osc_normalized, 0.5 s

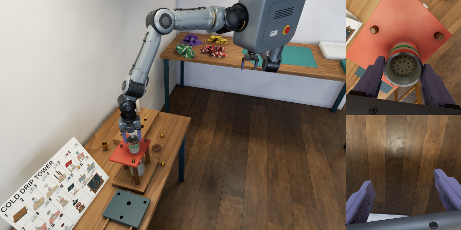R 329 -380 910, 0 0 -100, 58 82 0, 94. L 6 795 1002, 0 0 -100, -36 -93 0, 58. Base. Camera -756 1049 1763, 66 -42 -62, -54 -84 -1

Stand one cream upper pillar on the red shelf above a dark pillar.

[0.000, 0.000, 0.000, 0.000, 0.000, 0.000, -1.00, -0.002, -0.001, 0.051, 0.000, 0.000, 0.000, -0.55, 0.000, 0.000, 0.000]
